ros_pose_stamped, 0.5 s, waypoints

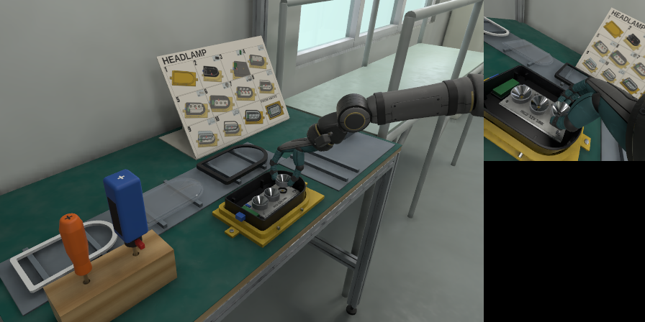R 633 125 54, 0 36 -93, 100 1 0, 29, tips 13 17 104, 20 58 105, 5 60 105. Base. Camera 234 693 507, 59 -63 -51, -73 -68 1
pose: {position: {x: 0.6325, y: 0.1254, z: 0.0542}, orientation: {x: -0.692, y: -0.698, z: -0.130, w: 0.132}}
gripper: {position: 0.0291}
thumb: {thumb_x: 0.0126, thumb_y: 0.0173, thumb_z: 0.1043}
index: {index_x: 0.0196, index_y: 0.0578, index_z: 0.1052}
middle: {middle_x: 0.0047, middle_y: 0.0602, middle_z: 0.1053}
base: {forward: 0.0000, left: 0.0000, turn_left: 0.000}

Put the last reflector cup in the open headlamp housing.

pose: {position: {x: 0.6322, y: 0.1239, z: 0.0516}, orientation: {x: -0.692, y: -0.697, z: -0.132, w: 0.132}}
gripper: {position: 0.0144}
thumb: {thumb_x: 0.0139, thumb_y: 0.0334, thumb_z: 0.1010}
index: {index_x: 0.0187, index_y: 0.0509, index_z: 0.1034}
middle: {middle_x: 0.0046, middle_y: 0.0515, middle_z: 0.1026}
base: {forward: 0.0000, left: -0.0001, turn_left: 0.000}
